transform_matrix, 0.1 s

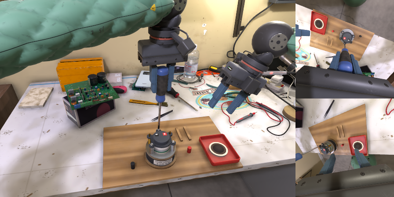R 627 -363 923, 15 39 -91, -33 -84 -42, 60. L 707 -199 997, 0 0 -100, 26 96 0, 29. Camera 342 65 1261, 71 -43 -56, -52 -86 1
right matrix: 0.931 -0.332 0.153 0.627 -0.365 -0.843 0.395 -0.363 -0.002 -0.423 -0.906 0.923; gripper: 0.060
left matrix: -0.965 0.264 -0.003 0.707 0.264 0.965 0.002 -0.199 0.003 0.001 -1.000 0.997; gripper: 0.029

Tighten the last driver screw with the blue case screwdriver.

right matrix: 0.931 -0.331 0.153 0.627 -0.365 -0.843 0.395 -0.363 -0.002 -0.424 -0.906 0.923
left matrix: -0.979 -0.203 0.004 0.707 -0.203 0.979 0.001 -0.199 -0.004 0.000 -1.000 0.999; gripper: 0.000
